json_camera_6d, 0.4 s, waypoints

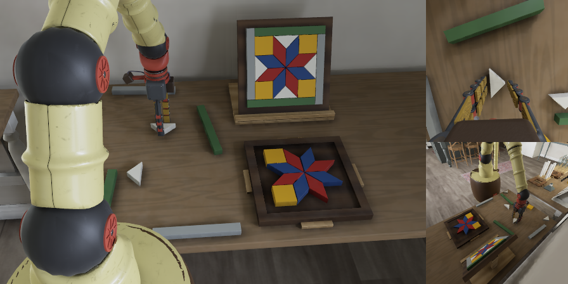R -157 -57 1261, 0 72 69, 0 69 -72, 52. Base. Camera 870, 0 -72 -70
{"arm": {"position": [-0.157, -0.057, 1.261], "rotation": [1.000, 0.001, 0.004, 0.002, 0.689, -0.724], "gripper": 0.052}, "base": [0.000, 0.000, 0.000]}

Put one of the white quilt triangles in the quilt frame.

{"arm": {"position": [-0.157, -0.057, 1.260], "rotation": [1.000, -0.010, 0.015, 0.018, 0.690, -0.723], "gripper": 0.032}, "base": [0.000, 0.000, 0.000]}
